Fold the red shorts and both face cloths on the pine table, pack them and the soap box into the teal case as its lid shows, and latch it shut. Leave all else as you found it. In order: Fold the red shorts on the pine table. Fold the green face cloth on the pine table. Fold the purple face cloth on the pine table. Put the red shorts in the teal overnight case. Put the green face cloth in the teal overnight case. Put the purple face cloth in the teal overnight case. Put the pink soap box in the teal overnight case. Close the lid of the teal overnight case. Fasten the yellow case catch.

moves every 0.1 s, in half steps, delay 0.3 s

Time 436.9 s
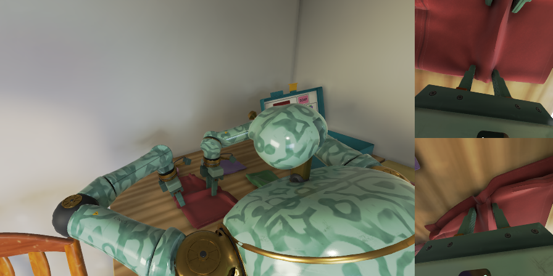C523 R494631420492600496541500409037e569563421 L463632407519598509541500409038e418578339

hold
R501506502502500499493 L500504500498500501493
hold
R500506500500500500500
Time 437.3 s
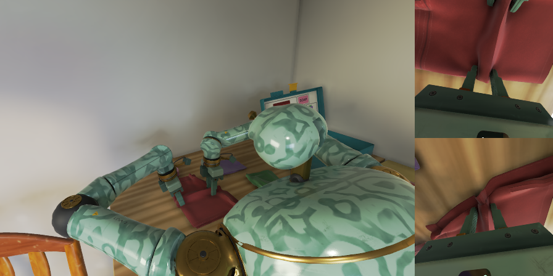C523 R494631420492600496541500409031e569564421 L463632407519598509541501409030e418578339

hold
R500506500500500500492 L502504499500500500493
hold
hold
hold
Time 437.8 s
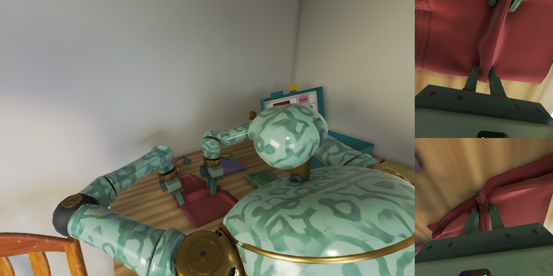C523 R494631420492600496540500409024e569563421 L463632407518598509541500409024e418578339

R500506500500500500491 L499504498499500498491
R501506502500500500491 L499504498499500498491
R501506502500498500494 L500506500500500500494
R500506500500498500494 L500506500500500500494
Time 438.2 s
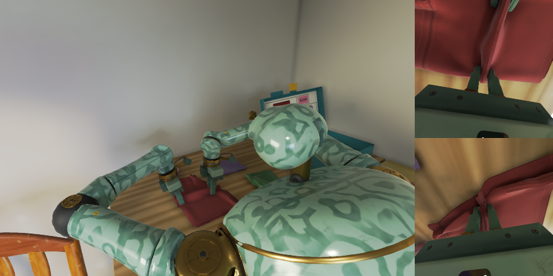C523 R494631420492600496540500409017e569563421 L463632407518598509541501409018e418578339

R500506500500500500495 L500506500498500501495
R500506500502500499495 L500506500498500501495
R501506502501500497495 L500506500500500500495
hold
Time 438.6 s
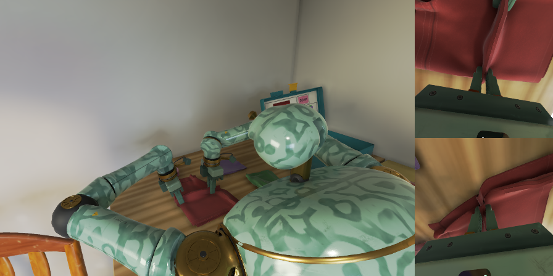C523 R494631420491600496541500409010e569564421 L463632407519598509541500409010e418579338

R500506500500500500500
hold
hold
hold
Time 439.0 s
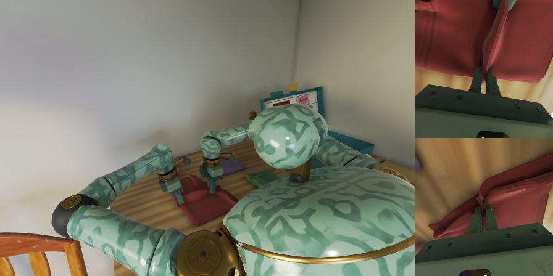C523 R494631420492600497541500409010e569563421 L463632407519598509541501409010e418578339

hold
R501494502 L499492498
R501480502 L499480498
R500470500 L500470500
R500464500 L502464499
R500462500 L500462500
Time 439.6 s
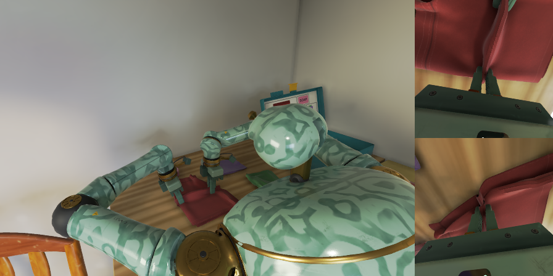C523 R494631420492600497541500409010e569563421 L463632407519598509541500409010e418578338

R500460500 L500460500
R500458500 L500456500
R500454500 L500456500
R501454502 L500456500
